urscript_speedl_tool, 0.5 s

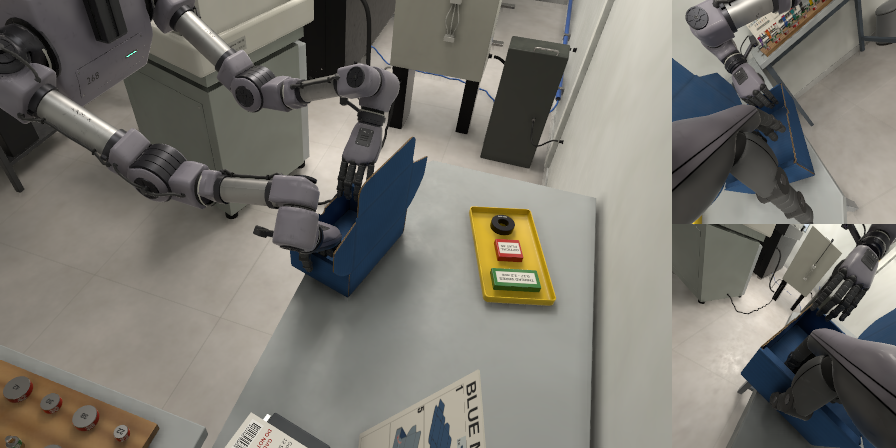R -42 850 729, -2 100 -1, 40 2 92, 10, tips 15 28 124, 21 53 125, 5 52 125, -11 40 66, -27 38 59. L 49 795 940, 0 100 2, 38 -2 92, 96, tips 15 12 123, 26 -106 124, 5 -102 126, -16 -106 122, -40 -102 103. Base. Camera 1695, 1 71 70, 100 -1 0

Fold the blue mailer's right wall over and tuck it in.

speedl(in_tool([-0.001, 0.001, 0.000, 0.00, 0.00, 0.00]), a=5) # right
rq_move(255) # right
set_thumb([0.001, 0.016, -0.005]) # right
set_index([-0.001, -0.014, -0.006]) # right
set_middle([0.000, -0.011, -0.003]) # right
set_ring([0.000, 0.001, -0.007]) # right
set_little([0.000, 0.000, -0.007]) # right
speedl(in_tool([0.000, -0.001, -0.002, 0.00, 0.00, 0.00]), a=5) # left
rq_move(0) # left
set_thumb([0.000, 0.000, 0.000]) # left
set_index([0.000, 0.000, 0.000]) # left
set_middle([0.000, -0.002, -0.001]) # left
set_ring([0.000, 0.000, 0.000]) # left
set_little([0.000, 0.000, 0.000]) # left
set_base([0.000, 0.000, 0.000])
